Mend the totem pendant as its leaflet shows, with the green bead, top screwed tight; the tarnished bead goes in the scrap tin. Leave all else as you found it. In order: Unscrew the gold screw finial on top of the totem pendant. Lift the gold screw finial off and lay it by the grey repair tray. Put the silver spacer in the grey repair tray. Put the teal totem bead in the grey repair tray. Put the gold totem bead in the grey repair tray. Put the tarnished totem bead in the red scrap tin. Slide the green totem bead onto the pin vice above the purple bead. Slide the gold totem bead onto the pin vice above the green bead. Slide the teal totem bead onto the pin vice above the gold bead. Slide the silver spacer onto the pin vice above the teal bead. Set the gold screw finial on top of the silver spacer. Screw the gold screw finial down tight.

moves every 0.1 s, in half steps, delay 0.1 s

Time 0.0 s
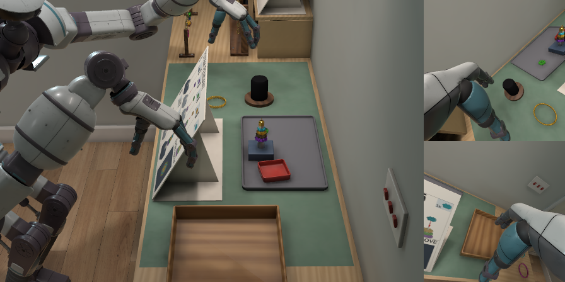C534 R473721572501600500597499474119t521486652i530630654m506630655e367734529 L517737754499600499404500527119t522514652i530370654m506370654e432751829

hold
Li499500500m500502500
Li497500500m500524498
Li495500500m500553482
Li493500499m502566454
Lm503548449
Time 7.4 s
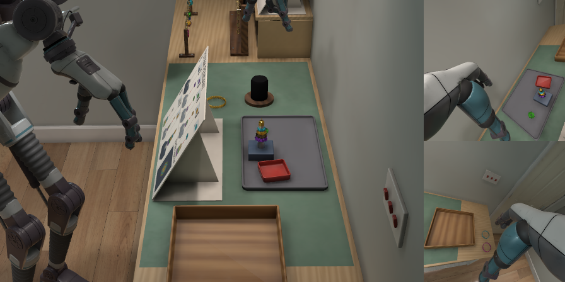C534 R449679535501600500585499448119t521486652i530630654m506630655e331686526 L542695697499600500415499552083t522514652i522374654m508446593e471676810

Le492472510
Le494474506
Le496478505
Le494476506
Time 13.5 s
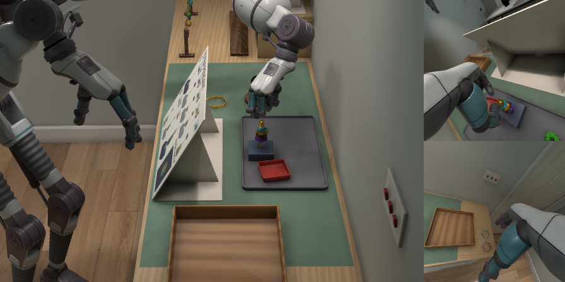C534 R449678535501600500585499448119t521486652i530630654m506630655e330685526 L537749654500600499578501563012t524465633i526420635m508446593e495680756

L486520497504620500500t500499500i500501500m500500501e512504368
L488520500504620500500t500499501i500499500e506502377
L493516500506620498500m500500501e499492391
L495514503506620498500e498490408
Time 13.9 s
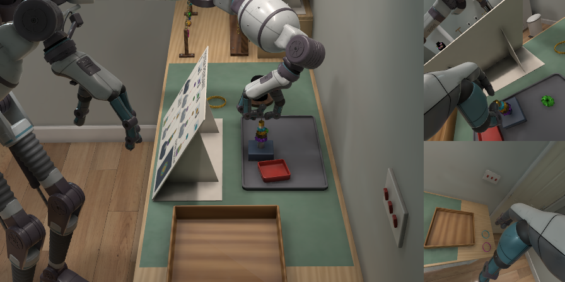C534 R449678535501600500585499448119t521486652i530630654m506630655e330685526 L535754654500600497599500483010t524463633i526421635m508446593e497680734

L496514505506620498500e497486433
L498510504505604497500e497474459
L499504503505580497500e497456473
L501500502503548498500
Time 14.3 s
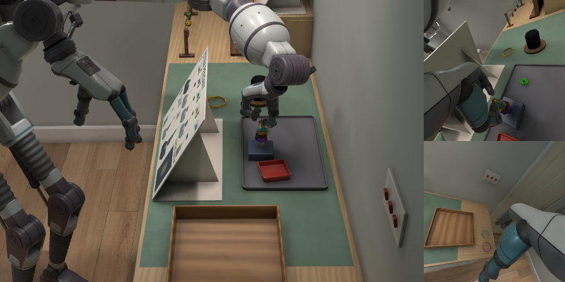C534 R449678535501600500585499448119t521486652i530630654m506630655e330685526 L534756655499600499563500422010t524463633i526420635m508446593e496675725

L499500503503520498500
L501500502
hold
Lt500498500
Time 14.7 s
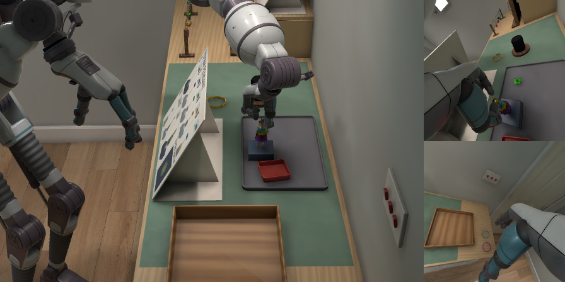C534 R449678535501600500585499448119t521486652i530630654m506630655e330685526 L534756655500600500555500417010t524463633i526420635m508446593e496673724

L502500496t500495500i500504500
L506502494500498500500t500494500i500505500
L506502494500496500500t500501500
L503502498500496500500i501505500
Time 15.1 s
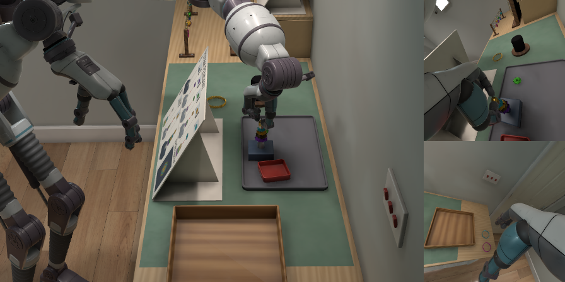C534 R449678535501600500585499448119t521486652i530630654m506630655e330685526 L535756654500600500556500417004t524459633i526424635m508446593e496674723

L500500500500496500500t500503500i501505500
L500500500500496500500t500500499i500501500
L500500500500496500500t500497499i500501499m500500498
L502502499500496500500t500496498i500501498m500500496
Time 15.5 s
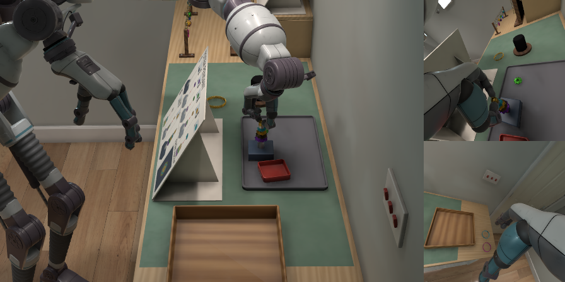C534 R449678535501600500585499448119t521486652i530630654m506630655e330685526 L535756654500600500559500419005t524461633i527427635m508446593e496674723

L501502497500480500500t500495499i500503498e499500498
L501500497500456500500m500500496
L502500496499424498500m500500496
L503502498500398500500e503526534
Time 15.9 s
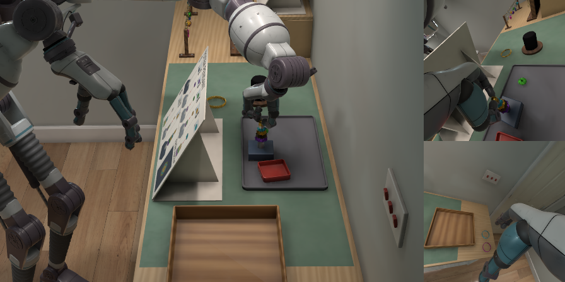C534 R449678535501600500585499448119t521486652i530630654m506630655e330685526 L535756654501600500580500440001t524458632i527427634m508446587e496676724

L506502498498382501500i501503499m500500497e505518556
L507502500498376501500t501497499i500504500m500499497
L506502501497376499500t501496499m500499497e502508610
L506502501496376500500i500505499m500499497
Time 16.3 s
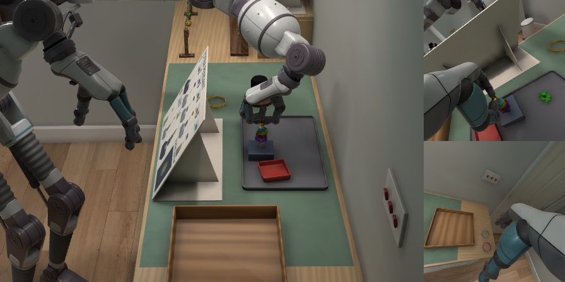C534 R449679535501600500585499448119t521486652i530630654m506630655e330685526 L536756653501600502600499510001t524458633i527428634m509445584e497679733

L505502504496376500500t502494498i501505498m500500497e489494638
L505502504496378500500t502493497i501505498m500500497
L503502505494388499500e478478624
L500502504494398499500
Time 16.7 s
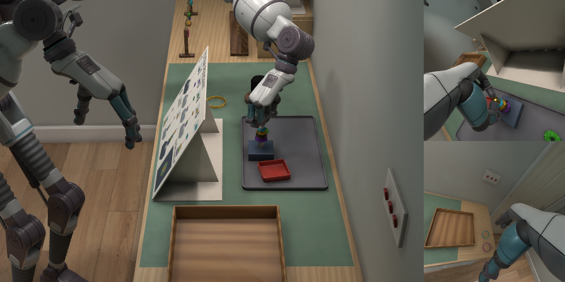C534 R449678535501600500585499448119t521486652i530630654m506630655e330685526 L537756653500600503558498582001t524459633i527429635m509445580e495677758

L499502503494408499500e476464585
L498504504494420499500
L497504502494428499500e484452541
L496504500497438499500m500499499
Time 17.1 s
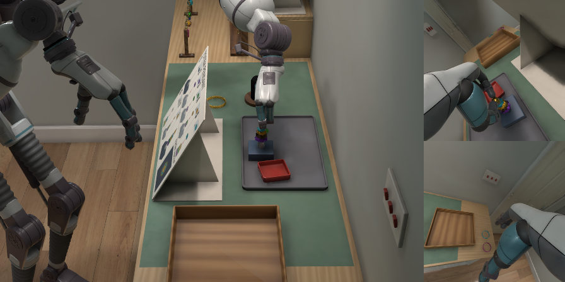C534 R449678535501600500585499448119t521486652i530630654m506630655e330685526 L538756654500600501493499600002t523459633i527429635m509445580e490668776

L496502500497444499500
L496504500499448498500
L496504500499452498500e496468500
L494504499500452500500e500500507
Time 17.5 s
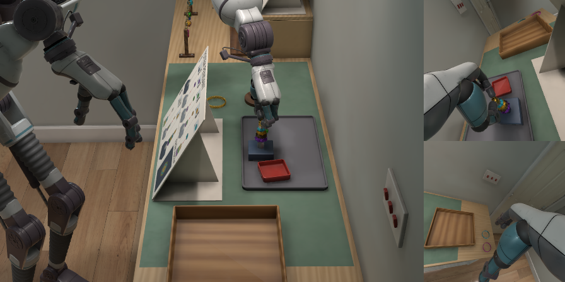C534 R449678535501600500585499448119t521486652i530630654m506630655e330685526 L538756655500600500457500590002t523459633i527429635m509444579e488659777

Re500504500 L494504499500446500500e500536514
L496504500502440499500e502550511
L497504499501428497500e506556498
L494502499501416497500
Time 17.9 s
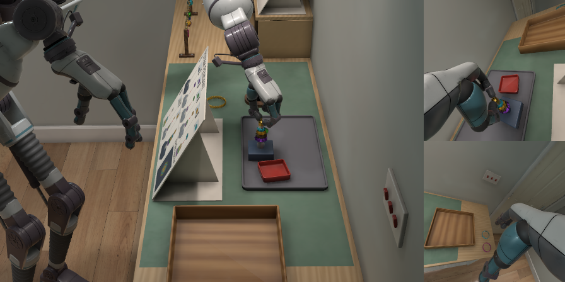C534 R449678535501600500585499448119t521486652i530630654m506630655e330685526 L538756656499600500428499569002t522459633i527429635m509444579e488664780

L494502499501404497500
L496502498502398496500e525506424
L496502498503390498500
L495502496503384498500e528504382
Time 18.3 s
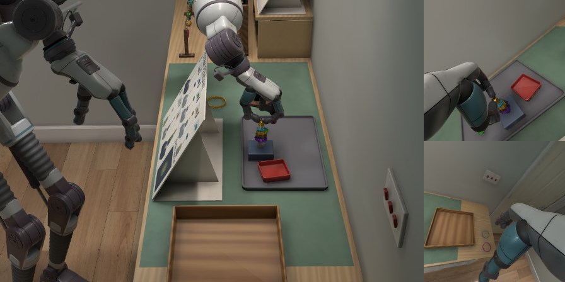C534 R449678535501600500585499448119t521486652i530630654m506630655e330685526 L537756656499600498400499498002t523459633i527429635m509444579e493671768

L497504495504378500500e524498372
L497502495504376500500e519500364
L497504492506374501500e512516375
L497504492506376501500t504492497e505494375
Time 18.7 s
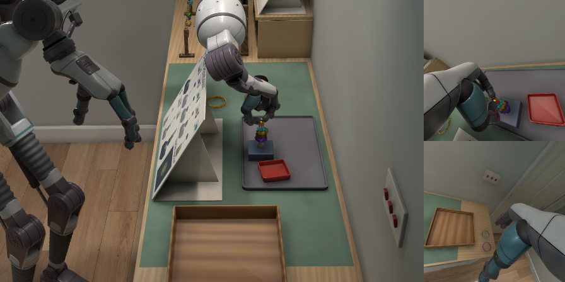C534 R449678535501600500585499448119t521486652i530630654m506630655e330685526 L535756656500600498437498422002t522458633i527429635m509444579e497672744

L497504492506392501500e497458385
L500502493506414501500t502494498e493454409
L502502496503446501500e495472444
L503502498501476502500
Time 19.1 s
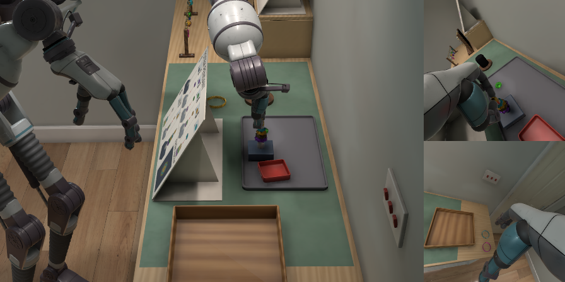C534 R449679535501600500585499448119t521486652i530630654m506630655e330685526 L534756655501600500491500400002t523458633i527428635m509444579e496666730

hold
hold
L502500499500500500500
hold
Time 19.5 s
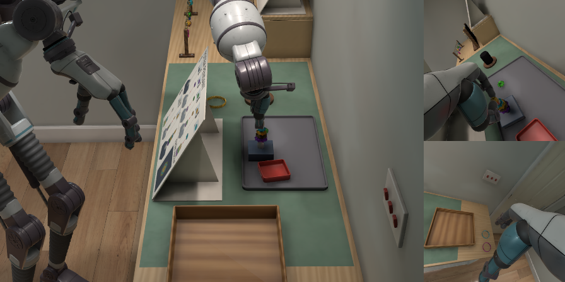C534 R449678535501600500585499448119t521486652i530630654m506630655e330685526 L535756655501600499497499400002t523458633i527428635m509444579e496665727

hold
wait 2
L502502499501502502500t501497499i501504499
L503504501501504502500t500499500i500501500
L503504501501506502500t500501500i500499500
